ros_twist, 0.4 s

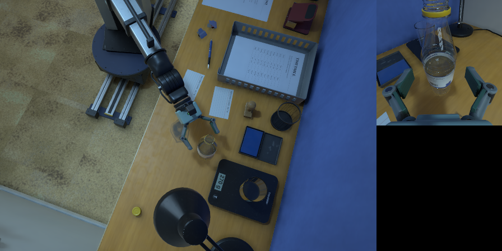R 746 511 857, 75 56 -35, 60 -80 0, 96. Base. Camera 982 476 1783, -30 -3 -95, -8 100 0

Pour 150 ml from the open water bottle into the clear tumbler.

twist: {linear: {x: 0.043, y: 0.031, z: -0.020}, angular: {x: 0.00, y: 0.00, z: 0.00}}
gripper: {position: 0.096}
cmd_vel: {linear: {x: 0.000, y: 0.000}, angular: {z: 0.000}}
